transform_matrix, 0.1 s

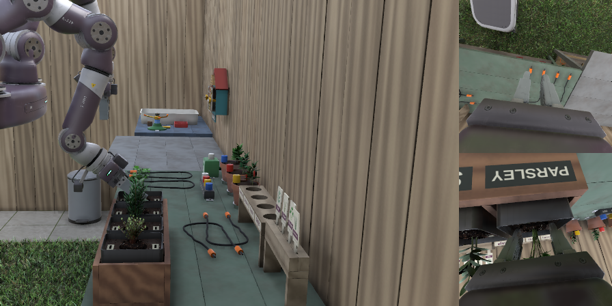R 414 -80 124, 75 12 -66, -16 99 0, 55. L 273 452 263, 0 0 -100, 0 100 0, 24. Base. Camera 454 -1405 495, 15 97 -19, 99 -14 4
right matrix: -0.647 -0.160 0.745 0.414 -0.103 0.987 0.122 -0.080 -0.755 0.003 -0.655 0.124; gripper: 0.055
left matrix: -1.000 0.002 -0.001 0.273 0.002 1.000 0.002 0.452 0.001 0.002 -1.000 0.263; gripper: 0.024
base: 0.000 0.000 0.000

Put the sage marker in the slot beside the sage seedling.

right matrix: -0.647 -0.160 0.745 0.409 -0.103 0.987 0.122 -0.081 -0.755 0.003 -0.655 0.132
